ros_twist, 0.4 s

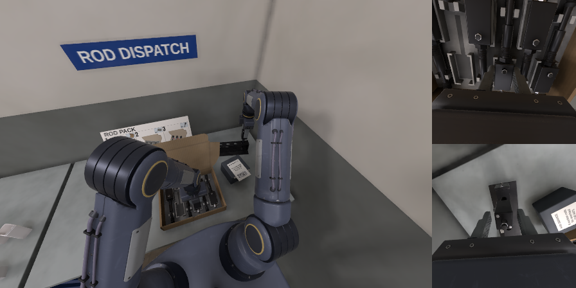R 540 -428 1006, 0 0 -100, -93 37 0, 50. L 323 -47 886, -2 0 -100, -9 -100 1, 33. Base. Head -23 48. Camera 45 -33 1588, 61 -26 -75, -39 -92 0

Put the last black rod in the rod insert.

right_twist: {linear: {x: 0.000, y: 0.001, z: 0.000}, angular: {x: -0.01, y: -0.02, z: 0.01}}
right_gripper: {position: 0.012}
left_twist: {linear: {x: 0.000, y: 0.000, z: 0.000}, angular: {x: 0.00, y: 0.00, z: 0.00}}
left_gripper: {position: 0.000}
cmd_vel: {linear: {x: 0.000, y: 0.000}, angular: {z: 0.000}}
head: {pan: 0.00, tilt: 0.00}
